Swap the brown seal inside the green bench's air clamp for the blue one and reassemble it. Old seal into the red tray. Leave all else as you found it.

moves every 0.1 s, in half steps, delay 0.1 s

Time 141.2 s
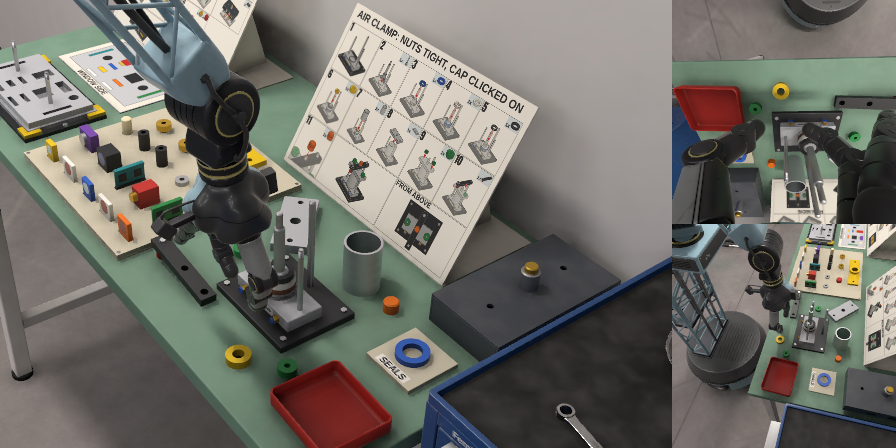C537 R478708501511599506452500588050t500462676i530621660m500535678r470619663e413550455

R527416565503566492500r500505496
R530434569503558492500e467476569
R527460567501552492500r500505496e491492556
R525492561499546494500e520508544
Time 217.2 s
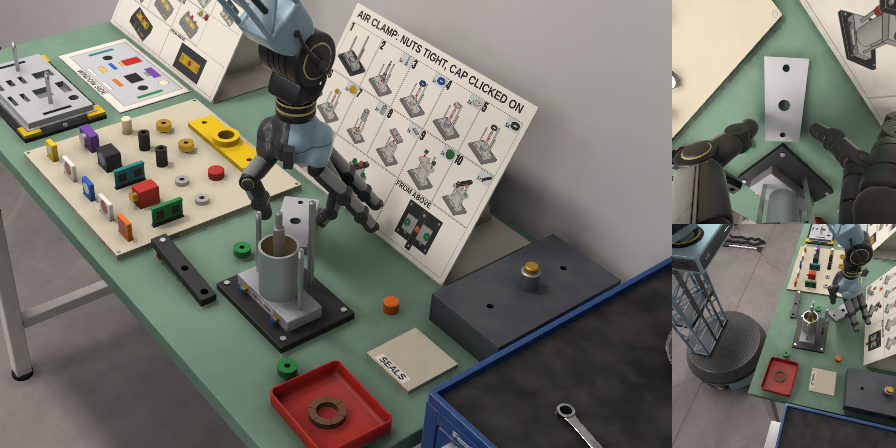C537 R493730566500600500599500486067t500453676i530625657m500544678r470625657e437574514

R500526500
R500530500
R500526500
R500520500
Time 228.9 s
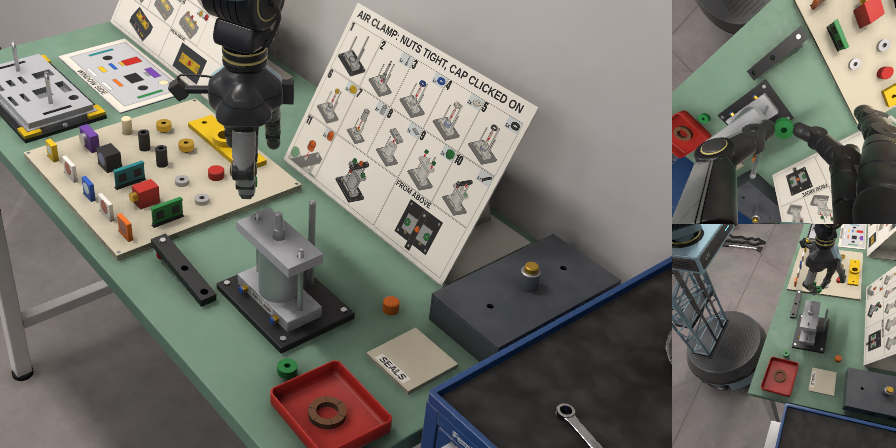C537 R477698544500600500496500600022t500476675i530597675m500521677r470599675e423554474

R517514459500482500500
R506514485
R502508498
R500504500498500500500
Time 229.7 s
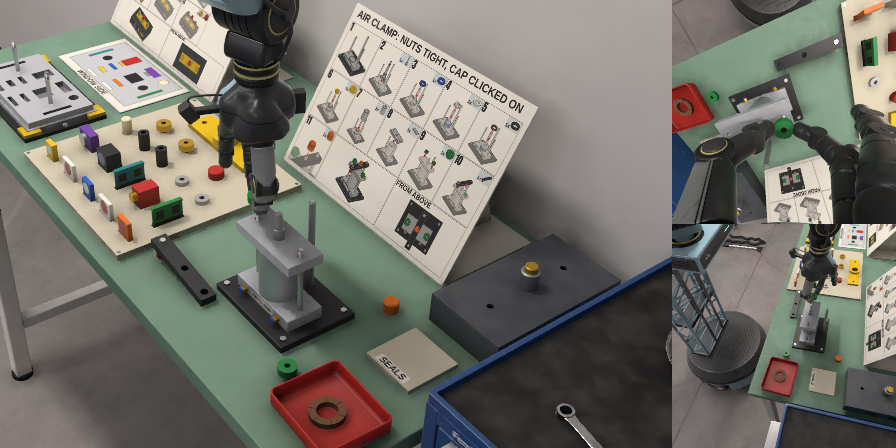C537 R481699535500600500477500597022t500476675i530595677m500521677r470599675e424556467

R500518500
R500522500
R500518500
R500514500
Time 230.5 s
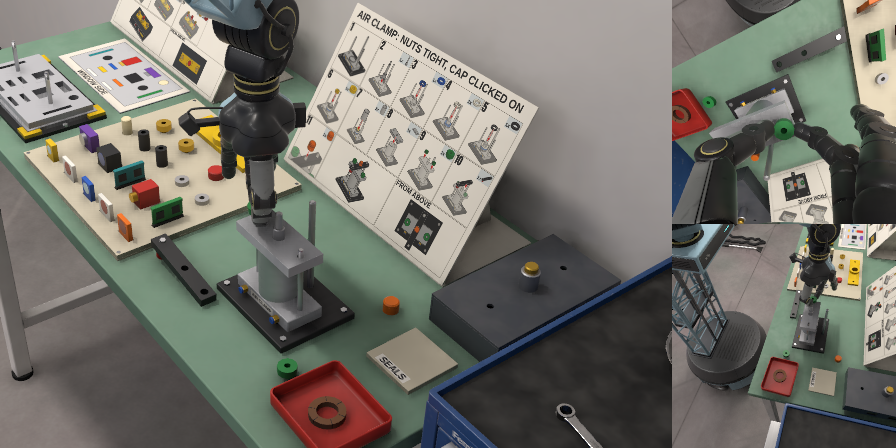C537 R481705535500600500488500599022t500476675i530595677m500521677r470599675e426558469

R498498500500602500500
R498498498500604500500
R498498498500606500500e478482543
R498498500500606500500
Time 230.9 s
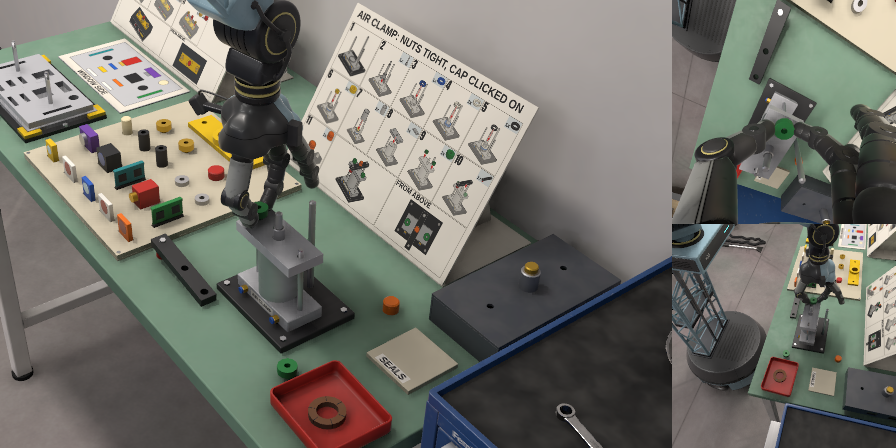C537 R481705535500600500556500583022t500477675i530595677m500522677r470599675e422554479

R498498500500606500500
R498498500500604500500
R500498500500604500500e481490539
R500498500500600500500
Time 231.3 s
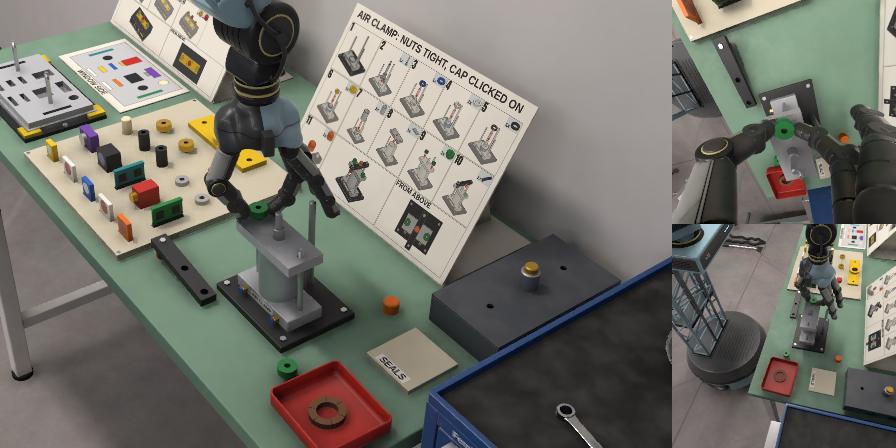C537 R481705535500600500598500520022t500477675i530595677m500522677r470599675e418551488

R500498500498566500500
R498498500498526500500
R500498500500504500500
hold
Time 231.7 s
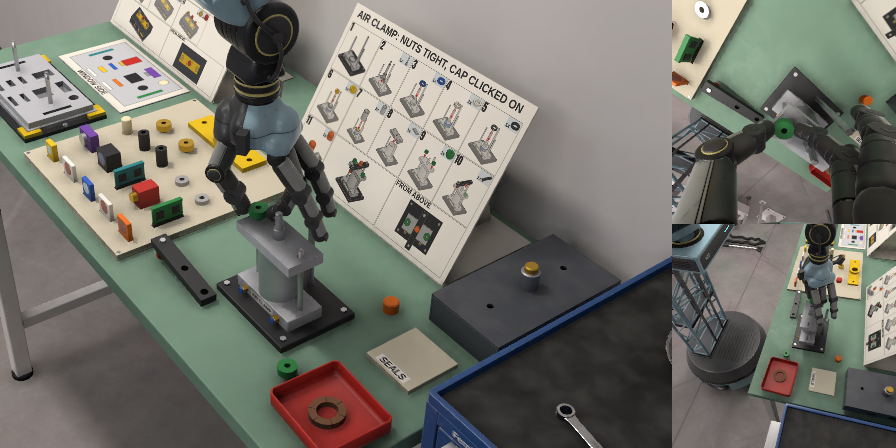C537 R481705535500600500596500472022t500477675i530595677m500522677r470599675e416550493

R500498500500500500500t500508497m500487495
R500498498500508500500t500503499m500495499
R500498498500512500500t500499500m500501500
R498498500500478500500
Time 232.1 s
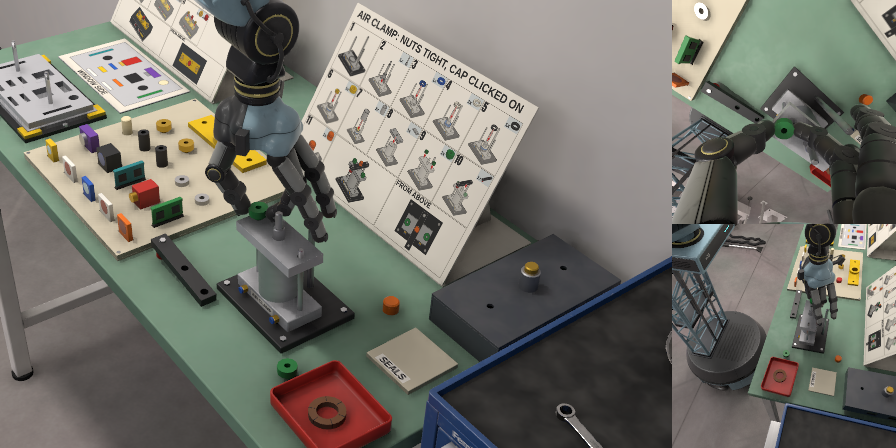C537 R481705535500600500595500470022t500476675i530595677m500522677r470599675e415550493

R500498500500430500500t500499500m500501500
R500500498500402500500e520508457
R500500500500394500500t500499500m500500499
R500500500500394500500t500499500
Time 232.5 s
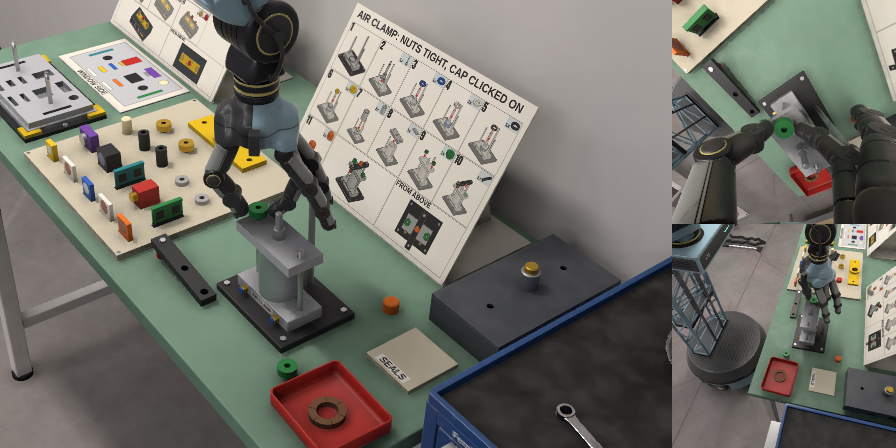C537 R481705535500600500600500509026t500474676i530595677m500524678r470599675e417551489

R500500500500396500500
R498500500500396500500
R500500500500396500500e524518450
R500500500500396500500
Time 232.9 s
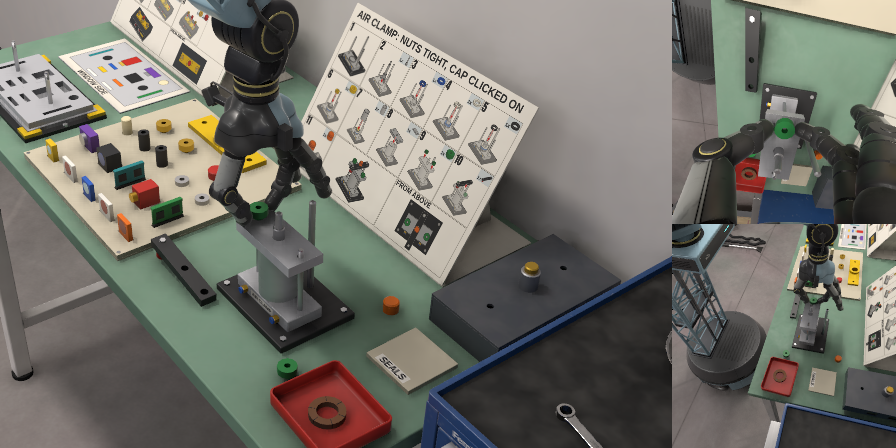C537 R481705535500600500566500575027t500474676i530595677m500524677r470599675e421553481

R500500498500398500500
R500500500500400502500t500501500i500528482m500501501r500523484
R500498500500426500500i500530480m500500501r500526482
R502496500500462500500t500507498i500522486m500491498r500518487
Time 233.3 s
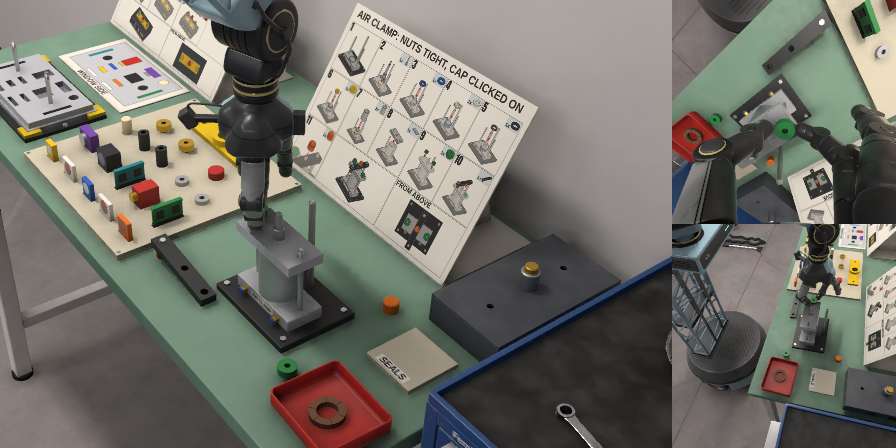C537 R481705535500600500497500600028t500474676i530600674m500525677r470603673e426557470

R498496500500518500500t500513496i500501500m500480493r500499500e496498503
R498498502500568500500t500518493i500492506m500472488r500492506
R500500500500596500500i500492506r500492506
R500498500500604500500t500518493i500492506m500473489r500492505
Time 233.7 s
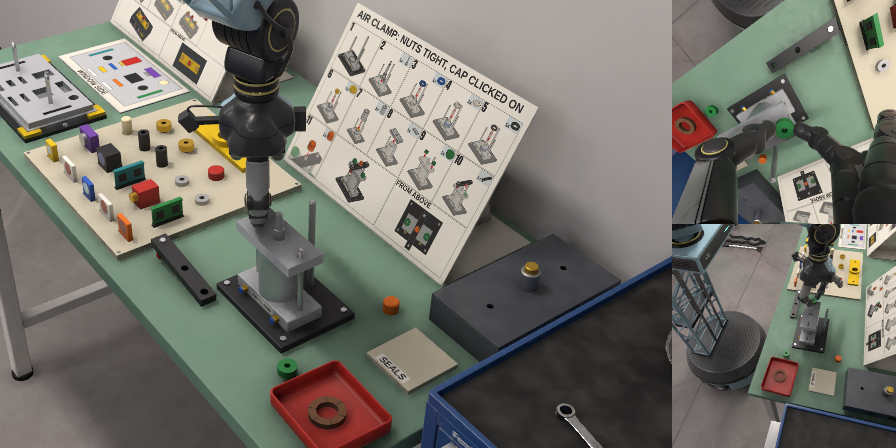C537 R481705535500600500502500600021t500477675i530618663m500522677r470616663e425557471

R500498500500606500500i500492505r500492505
R500498500500604500500i500492505r500492505e479484541
R500498500500604500500i500493504r500492505
R500498498500604500500i500493504r500492505
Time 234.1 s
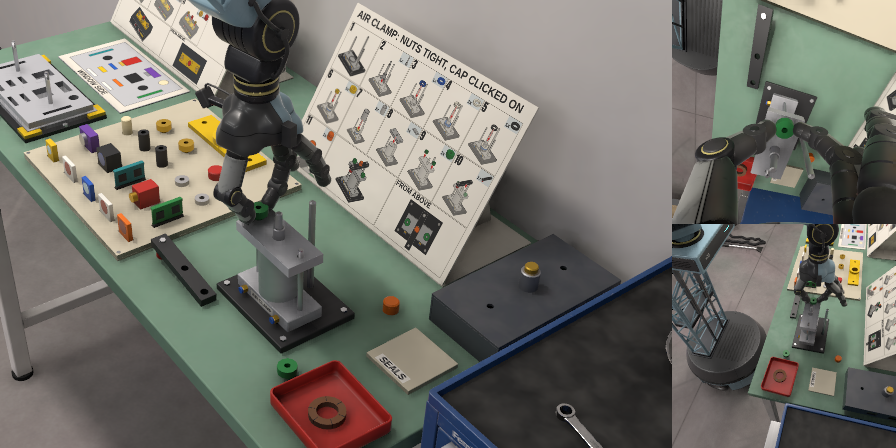C537 R481704535500600500570500571021t500478675i530607670m500522677r470607669e421553481

R500498500500604500500i500493504r500491504
R500498498500604500500t500517494i500494503r500493504
R500498498500602500500t500514495m500477491r500496502e485492536
R500498498498578500500t500506498i500501500m500490497r500501500
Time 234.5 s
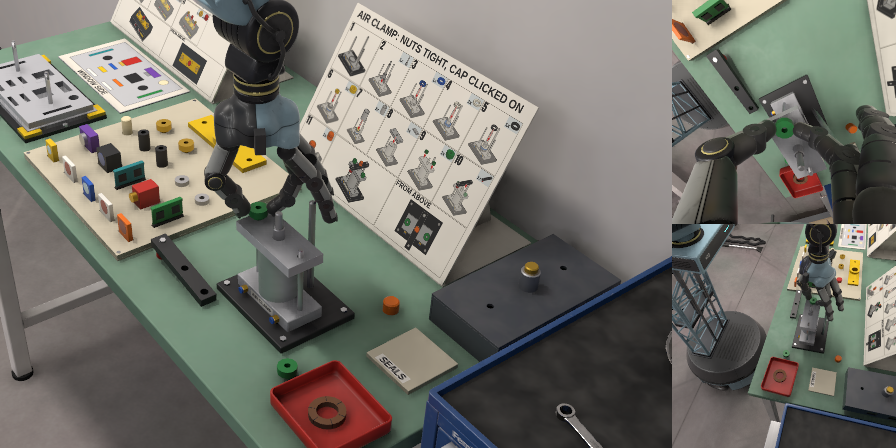C537 R481704535500600500600500503021t500478675i530600674m500522677r470597675e417550490

R500498498500544500500t500500499i500504498m500501500r500504498
R500500498500486500500t500500499
R500500498500432500500t500500499
R500500498500402500500t500499500m500500499
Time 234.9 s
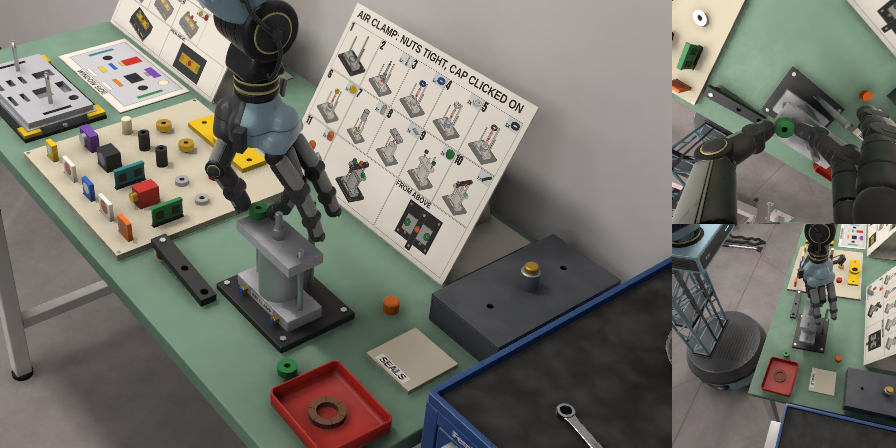C537 R481704535500600500596500472024t500476675i530601674m500524678r470599674e415549493

R500500500500394500500
R500500500500394500500e522512453
R500500500500396500500
R500500498500396500500
